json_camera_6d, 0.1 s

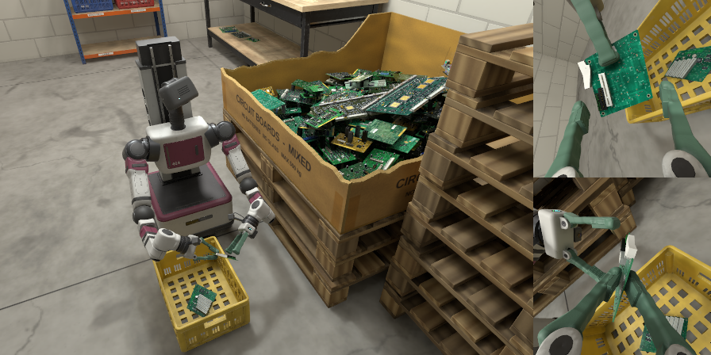R -207 305 1455, 84 36 41, -26 93 -27, 4. L -137 297 1488, -52 79 -33, -34 17 93, 100. Camera 1418, 0 -81 -59
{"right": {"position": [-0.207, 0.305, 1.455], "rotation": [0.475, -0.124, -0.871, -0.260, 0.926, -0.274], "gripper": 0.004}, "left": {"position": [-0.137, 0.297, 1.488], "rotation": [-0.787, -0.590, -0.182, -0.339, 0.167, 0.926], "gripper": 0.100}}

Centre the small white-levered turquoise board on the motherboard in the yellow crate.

{"right": {"position": [-0.208, 0.307, 1.456], "rotation": [0.506, -0.228, -0.832, -0.217, 0.900, -0.378], "gripper": 0.000}, "left": {"position": [-0.129, 0.284, 1.494], "rotation": [-0.784, -0.594, -0.181, -0.340, 0.167, 0.926], "gripper": 0.100}}
